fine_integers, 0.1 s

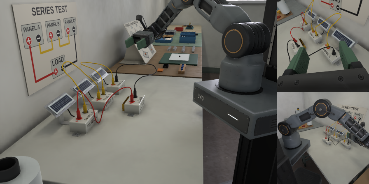R 287 -483 214, 86 42 -29, 44 -90 0, 69. Base. Camera 677 650 427, -32 -88 -36, -94 35 -1
28695,-48289,21383,-22660,-5237,-16819,6919,0,0,0

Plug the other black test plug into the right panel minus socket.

26409,-47568,23373,-22602,-5334,-16792,9400,1,0,0
